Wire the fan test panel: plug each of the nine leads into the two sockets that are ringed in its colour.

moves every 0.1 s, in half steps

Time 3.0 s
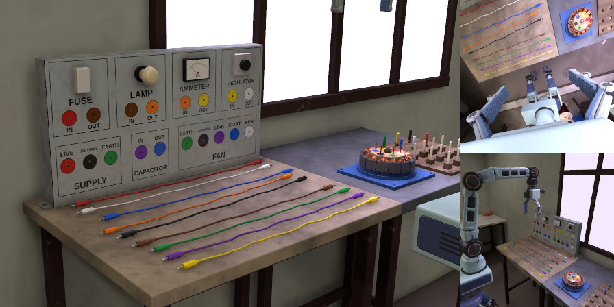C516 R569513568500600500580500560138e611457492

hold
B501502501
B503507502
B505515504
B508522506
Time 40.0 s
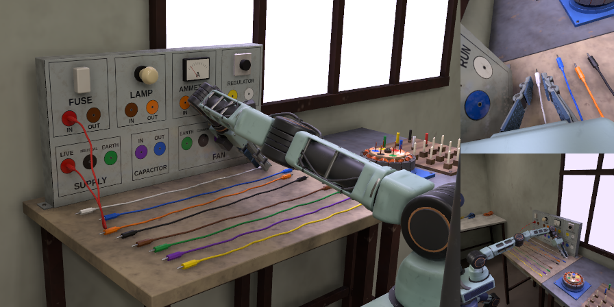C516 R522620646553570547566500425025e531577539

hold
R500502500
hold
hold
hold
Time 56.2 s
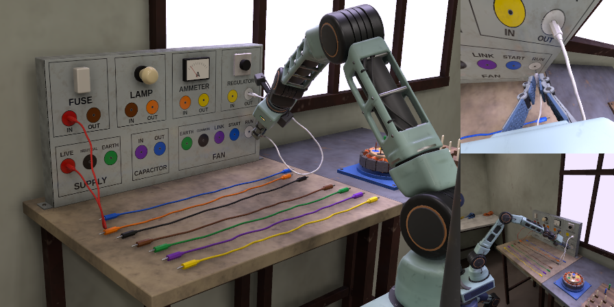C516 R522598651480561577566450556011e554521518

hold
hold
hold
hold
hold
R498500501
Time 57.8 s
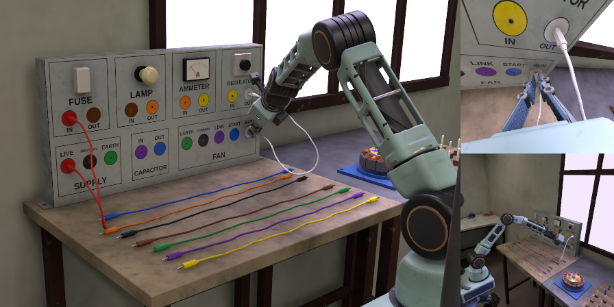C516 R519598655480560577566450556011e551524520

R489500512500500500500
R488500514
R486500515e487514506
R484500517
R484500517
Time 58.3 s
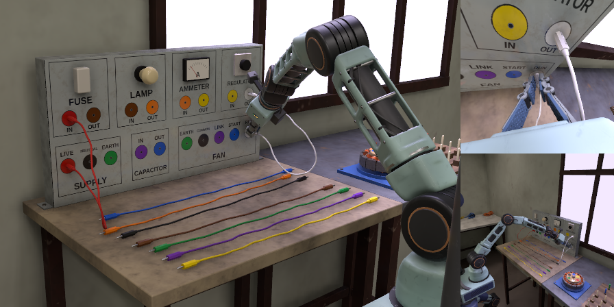C516 R518598656481561577566450556011e548526521

hold
hold
hold
R494500506
R500500500
R501500498
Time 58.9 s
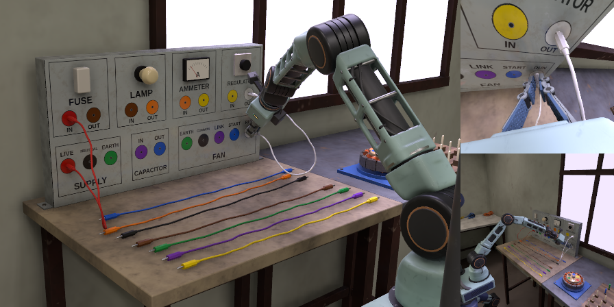C516 R518598656481560577566449556011e549525521

hold
hold
R499500498500500500513
hold
hold
hold
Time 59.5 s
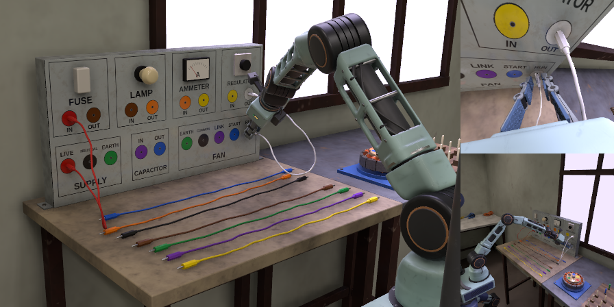C516 R518598655480560577566449556024e550525521

hold
R503496497
R503492491
R506484479
R509476468
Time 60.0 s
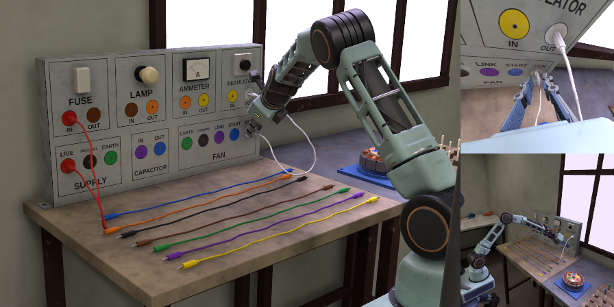C516 R519596652480560578566449556024e551523518

R514460450
R516452437
R518446430
R518450434
R513462448498502501500
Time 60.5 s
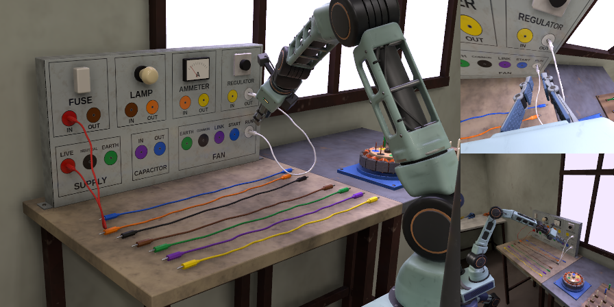C516 R523583635480560578566449556024e556511502

R509476468
R504490486
hold
hold
hold
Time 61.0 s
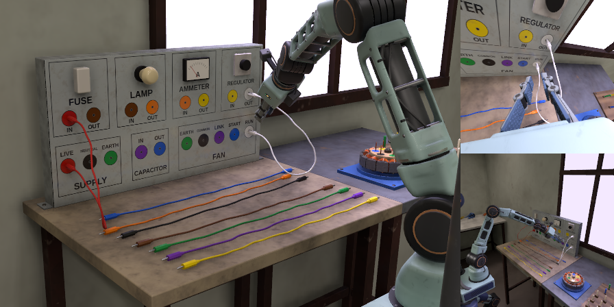C516 R524581632481560578566450555024e557509497

R499498496498506501476
R498496488497514503500
R498494480495522506500
R503494474494528506500
R500496473494532508500
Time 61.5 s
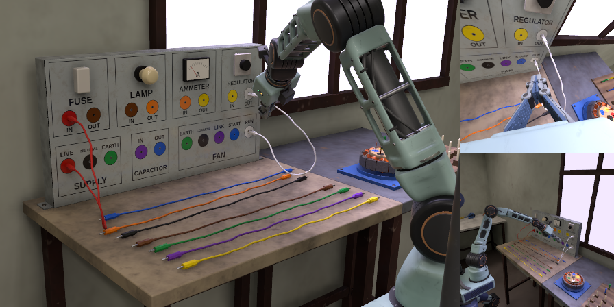C516 R524579628492563577578455545000e547512491

R499500475495534510500
R499502477495536510500e423544467
R500504479495536510500
R496508480497536509500
R499510482497536509500
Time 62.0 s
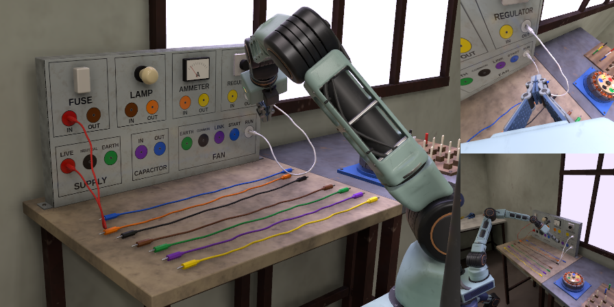C516 R523580621511566575592465518000e528523483

R499514482497534511500
R501514483499534511500
R500516485499534511500
R498518488501534510500
R503522489501536510500
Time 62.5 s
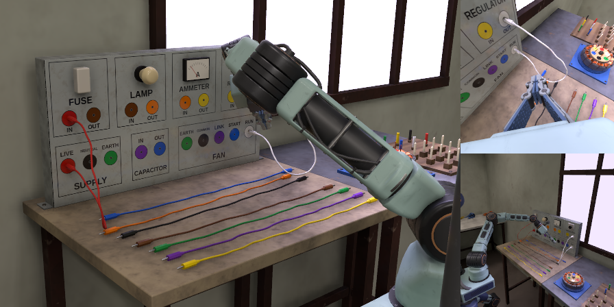C516 R523584617527568568596475487000e517535482

R503524489502534512500
R501528491502534512500
R505528494503534510500
R505530496503534510500e476550524
R506532500503534511500
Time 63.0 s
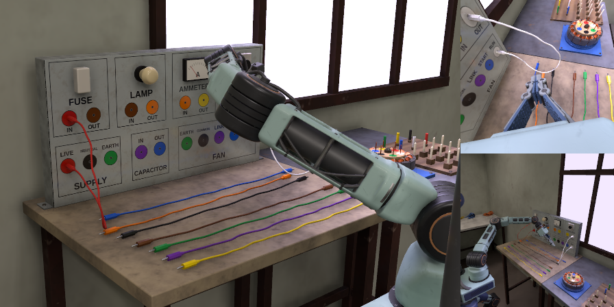C516 R524592615540570559589486456000e509548486

R509534503505534511500
R511532507505534509500
R511528509505534509500
R514526510507534508500
R514522510507530508500
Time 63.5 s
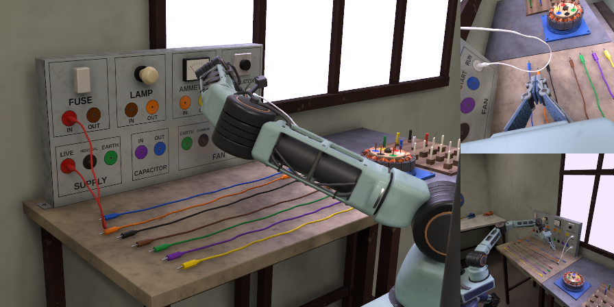C516 R527600617552571548571497429000e507559496

R512518511506524506500
R511512509503514503500
R508508506
R505504503
hold
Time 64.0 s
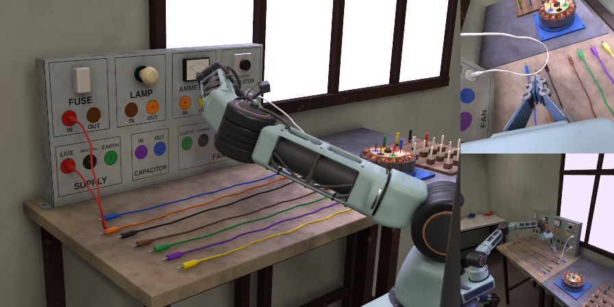C516 R529603619554571545564500423000e508562501

hold
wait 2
R501508502
R503518503
R512532511
R520538519
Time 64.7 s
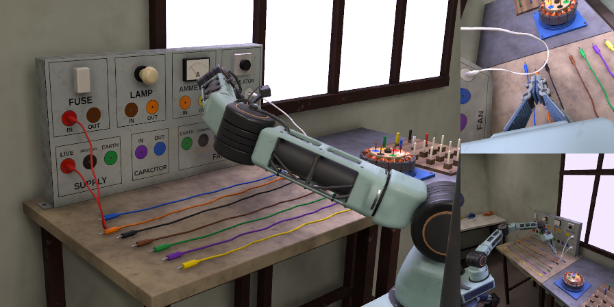C516 R530606620554571545564499423000e508564502

R532538528e502522520
R537532533
R540526536
R541520538502498501500
R529512541
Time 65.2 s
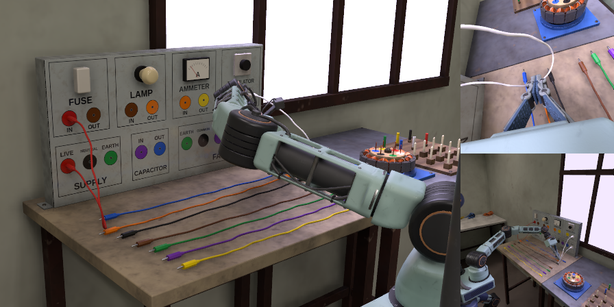C516 R540615629554571546565500424000e510567509

R513506544
R492504542
R479500536
R480498525
R488500514
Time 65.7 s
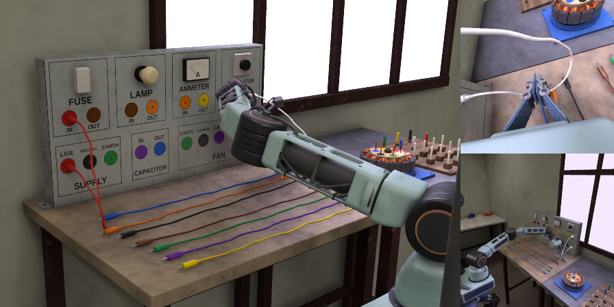C516 R539616638554571546565500424000e515570520

hold
hold
hold
R500500500500500500523
R500500500
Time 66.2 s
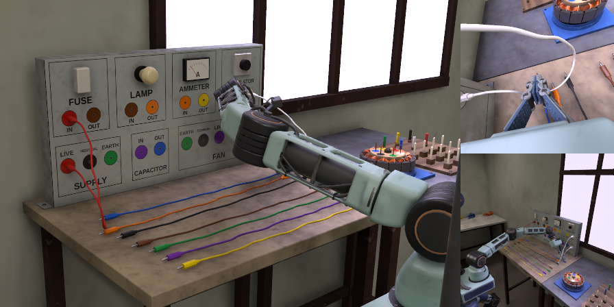C516 R538616639554571546565500424000e516570521

hold
hold
hold
hold
R500504500
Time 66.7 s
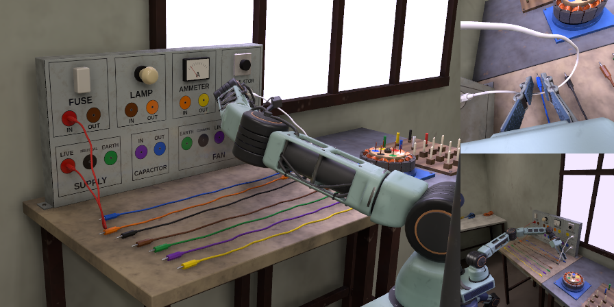C516 R538616639554571546565500424023e516570521

R500508500
R499514498
R499518498
R500516500
R501512502
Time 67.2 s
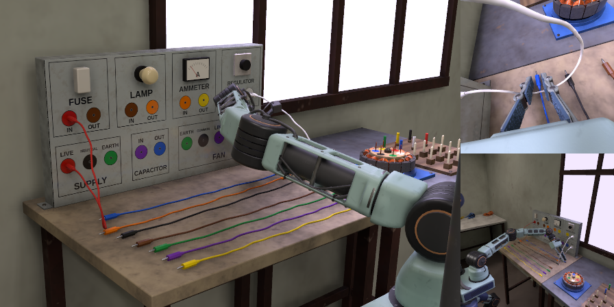C516 R538619639554571546565500424023e515572520

hold
R500504500
hold
hold
R500504500500500500477
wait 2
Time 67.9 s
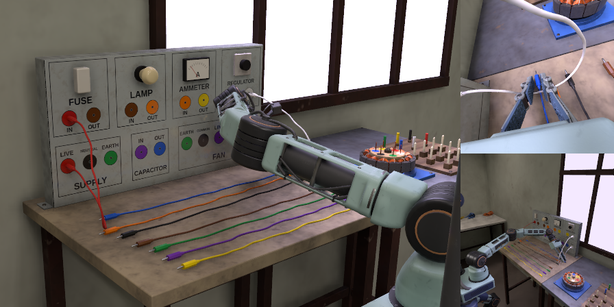C516 R538620639554570546565500424019e515572520

hold
hold
hold
hold
hold
R495500497
